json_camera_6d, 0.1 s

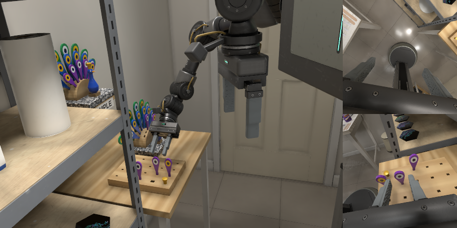R -49 142 1119, -25 84 -48, -93 -7 36, 39. L 126 6 548, 8 92 38, -14 -37 92, 110. Base. Camera 663, -8 -92 -38
{"right": {"position": [-0.049, 0.142, 1.119], "rotation": [-0.266, -0.532, -0.804, -0.932, -0.071, 0.355], "gripper": 0.039}, "left": {"position": [0.126, 0.006, 0.548], "rotation": [-0.987, 0.125, -0.101, -0.140, -0.366, 0.920], "gripper": 0.110}, "base": [0.000, 0.000, 0.000]}

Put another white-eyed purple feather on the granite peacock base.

{"right": {"position": [-0.048, 0.145, 1.117], "rotation": [-0.264, -0.533, -0.804, -0.934, -0.067, 0.351], "gripper": 0.039}, "left": {"position": [0.126, 0.006, 0.548], "rotation": [-0.987, 0.124, -0.101, -0.140, -0.367, 0.920], "gripper": 0.110}, "base": [0.000, 0.000, 0.000]}
